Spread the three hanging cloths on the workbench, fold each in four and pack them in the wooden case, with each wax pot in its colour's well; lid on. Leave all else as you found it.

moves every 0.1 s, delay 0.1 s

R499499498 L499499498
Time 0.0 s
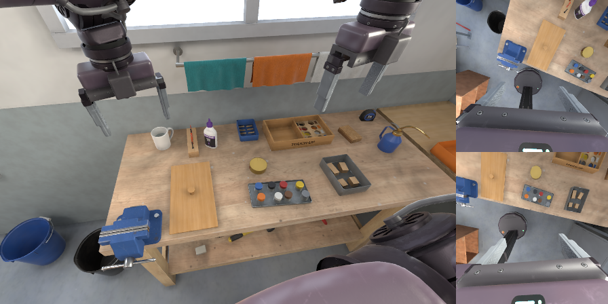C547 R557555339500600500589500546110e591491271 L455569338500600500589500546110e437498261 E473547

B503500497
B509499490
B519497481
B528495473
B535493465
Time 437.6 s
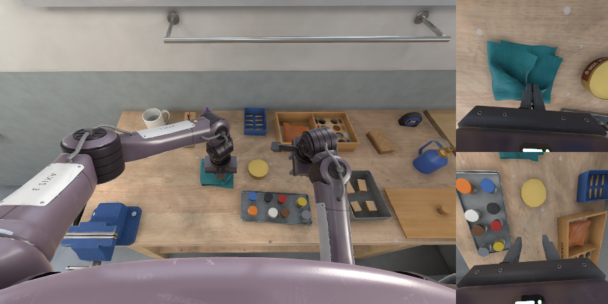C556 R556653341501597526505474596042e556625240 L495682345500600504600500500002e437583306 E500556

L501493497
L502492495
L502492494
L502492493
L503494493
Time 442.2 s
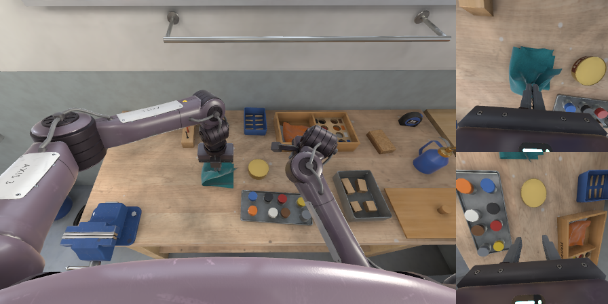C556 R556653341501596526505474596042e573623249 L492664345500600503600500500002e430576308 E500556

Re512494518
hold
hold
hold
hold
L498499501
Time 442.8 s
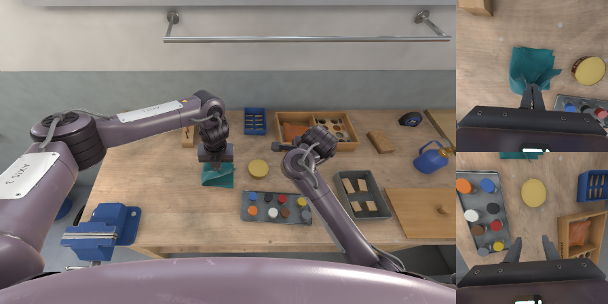C556 R556653341501597526505474596042e577621253 L492664345500600503600500500002e430576308 E500556

L496499503
L495500506501500500500
L494501508
R499499499 L495502508
L498504507
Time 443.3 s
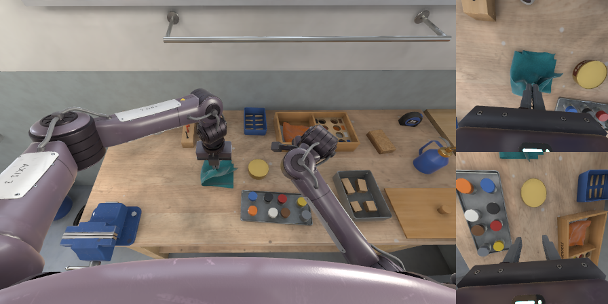C556 R556653341501597526505474596042e577621253 L489665348500600504600500500002e430575308 E500556

L503505503501500500500e508499502
L507505498
L508504494
L507503491501500500500
L506501490
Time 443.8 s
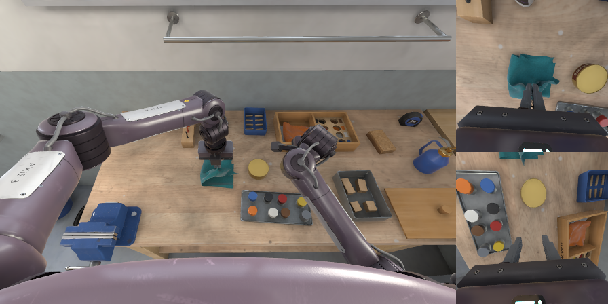C556 R556653341501597526505474596042e577621253 L492668349500600505600500500002e432576308 E500556

L506501490
L506502490
L506503490501500500500
L506504491
L506505491
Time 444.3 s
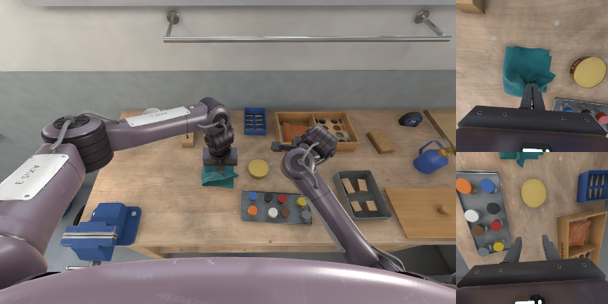C556 R556653341501597526505474596042e577621253 L496669344500600506600500500002e433578308 E500556

L506505492
L506506493501500500500
L505508493
L504508493
L502506494501500500500
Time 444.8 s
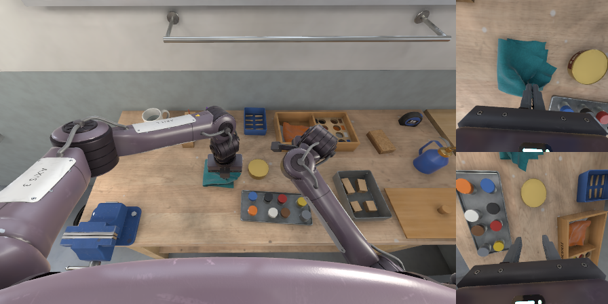C556 R556653341501597526505474596042e577621253 L499673340500600507600500500002e436580307 E500556

L502504496
hold
hold
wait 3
L498499499
hold
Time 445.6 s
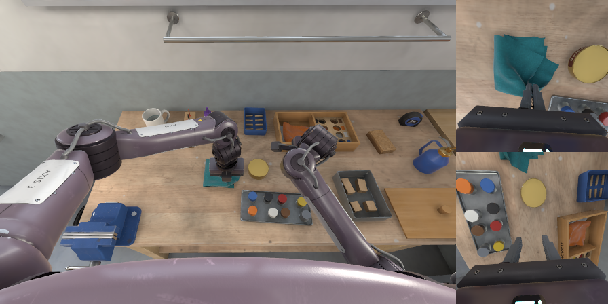C556 R556653341501597526505474596042e577621253 L500675339500600508600500500002e436581307 E500556

hold
hold
L498497500
L497494502
L494492505499500500500
L492490507
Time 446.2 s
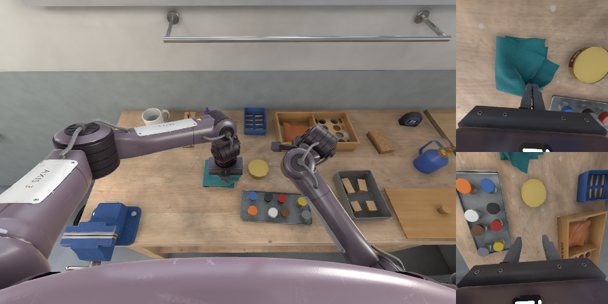C556 R556653341501597526505474596042e577621253 L499673340500600507600500500002e435580307 E500556

L491489507499500499500
L491490506
L491490505499500500500
L491489505499500500500
L489489506499500500500
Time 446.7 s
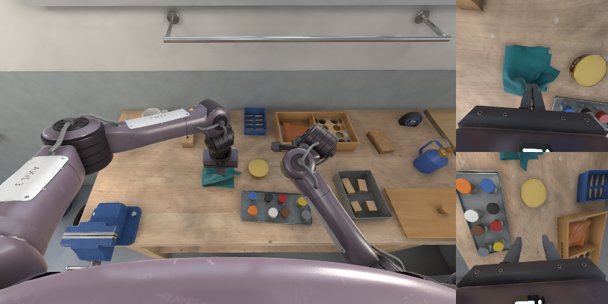C556 R556653341501597526505474596042e577621253 L495668344500600505600500500002e432577308 E500556

L489491505
L492493503499500500500
L494494502e499493502
L496496501
hold
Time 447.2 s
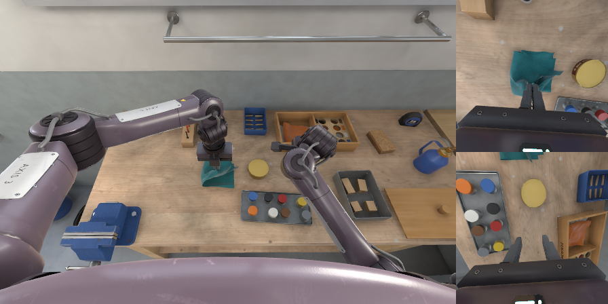C556 R556653341501597526505474596042e577621253 L490664347501600504600499500002e429574308 E500556

hold
hold
hold
L500500498
hold
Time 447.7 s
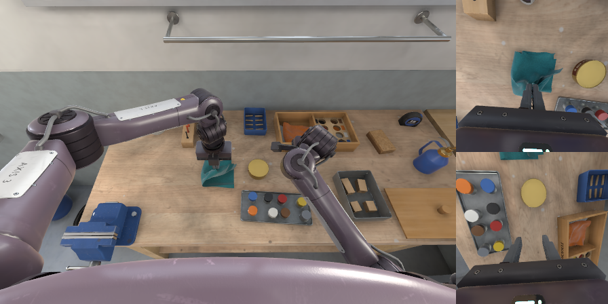C556 R556653341501597526505474596042e577621253 L490664347500600504600500500002e429574308 E500556

hold
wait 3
R500499499
R501498501500501499500
R502497503501501497500
R505495506502500495500
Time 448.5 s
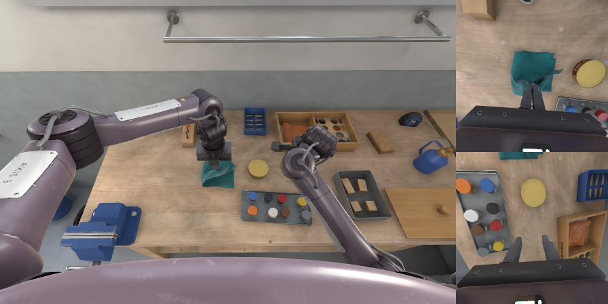C556 R556653342502596526505474596042e578621254 L490664347500600504600500500002e429574308 E500556

R506493509503500494500e503498505
R507492511504501494500e502499504
R507491514505501493500e504498505
R507488517506501491500e506496507
R506486520508500491500e507495507
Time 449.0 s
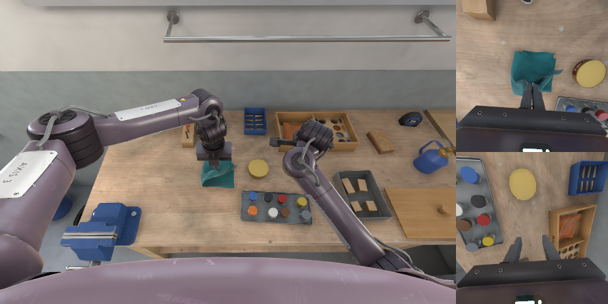C556 R560649349514593533503467594042e582619257 L490664347500600504600500500002e429574308 E500556

R504485522510499491500e507495507
R500485523511499492500e509495507
R497484524512498493500e510494508
R493485524512496494500e510493508
R488486524512495496500e510492507
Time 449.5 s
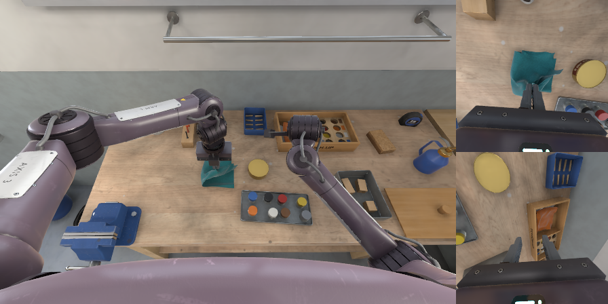C556 R561641362528582550494449586042e589615261 L490664347500600504600500500002e429574308 E500556

R483489520512494498500e511492507
R480492517512493500500e512491507
R475495514511491502500e512490508
R469496513509489505500e511488511
R465498510507488508500e510487513
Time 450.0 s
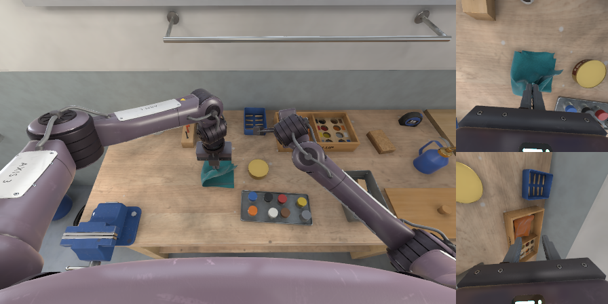C556 R550637373520569570483432572042e597608266 L490664347500600504600500500002e429574308 E500556

R466502505504488509500e510486515
R472506500500490510500e511484515
R483509495497492510500e512481515
R493512491493494509500e513479514
R503515486490497507500e512478513
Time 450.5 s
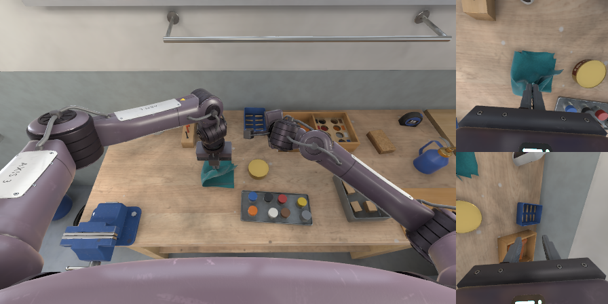C556 R536640374496569573482428567042e605598273 L490664347500600504600500500002e429574308 E500556

R511516483488501506500e511478512
R518517480486503505500e510479510
R523516478485505504500e509480508
R527514477485508502500e508482507
R530511476485509501500e506483507
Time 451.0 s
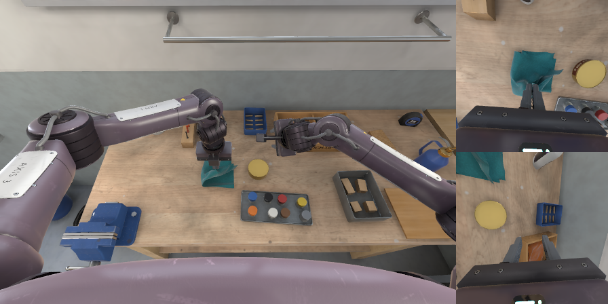C556 R545650364491584554492445583042e612586277 L490664347500600504600500500002e429574308 E500556

R530509477486510500500e506484506
R529506478487511499500e505486505
R527504479489510499500e503488504
R524502481490509499500e503490503
R520500484492508498500e502493503
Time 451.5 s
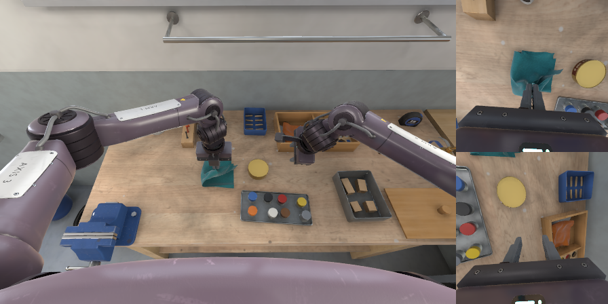C556 R562654352500594533509467594042e616578277 L490664347500600504600500500002e429574308 E500556

R514499488494506498500e501495503
R510499491496504499500
R505499495498503499500
hold
R498499499500500500500
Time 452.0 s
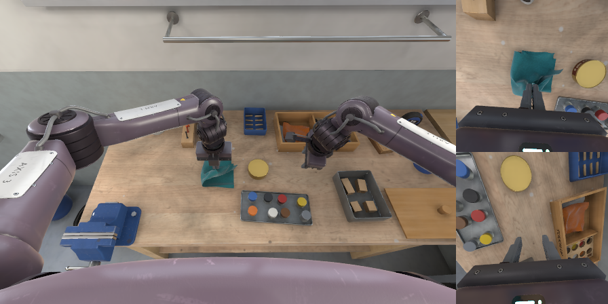C556 R568654348505597525517474595042e616576278 L490664347500600504600500500002e429574308 E500556

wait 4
R499499498
hold
hold
R490499500499498503492
R479499501498496506500
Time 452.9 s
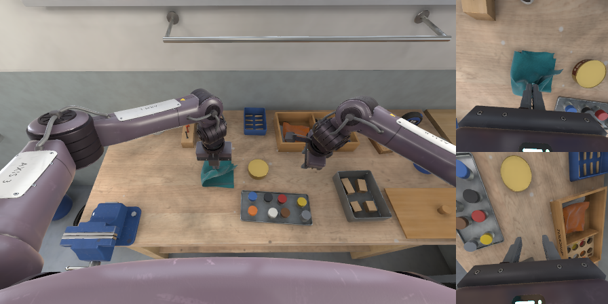C556 R565654348501597524516476596042e616577278 L490664347500600504600500500002e429574308 E500556

R468501502498494510500
R459503503497492513500
R456504504496492515500
R456505505496492515500
R458506505496492514500
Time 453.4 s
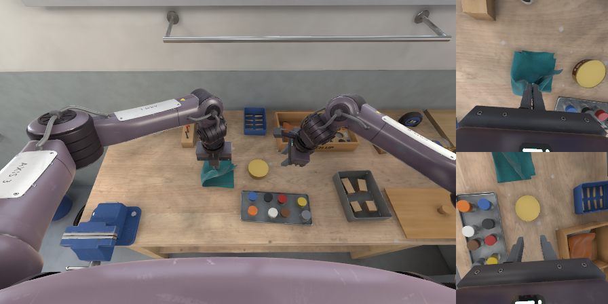C556 R546656350476596517508485599034e610581282 L490664347500600504600500500002e429574308 E500556

R458506505496492514500
R459508506495493513500
R461511507495494511500
R462514507495494510500
R464516506495494510500
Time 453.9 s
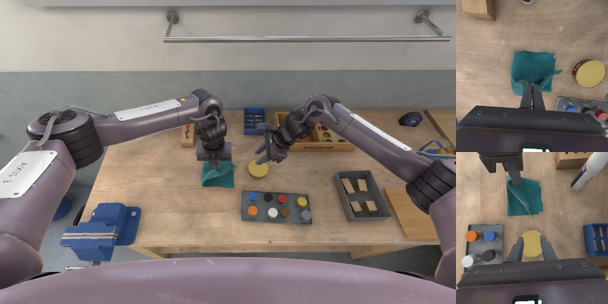C556 R524662354453588503497495600034e597588291 L490664347500600504600500500002e429574308 E500556

R466520503496495508500
R470522500497496506500
R479521498498498504500
R488516497
R495509497
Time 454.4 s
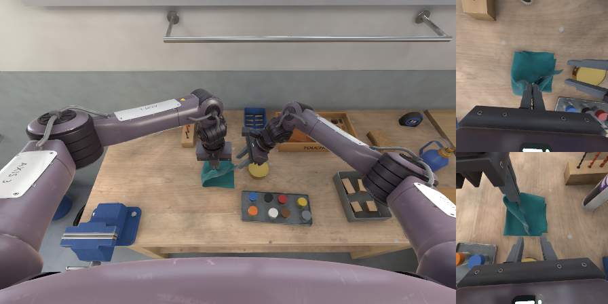C556 R511673355444583495491500600034e583592296 L490664346500600504600500500002e429574308 E500556

hold
hold
hold
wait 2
R498501499
R496505499
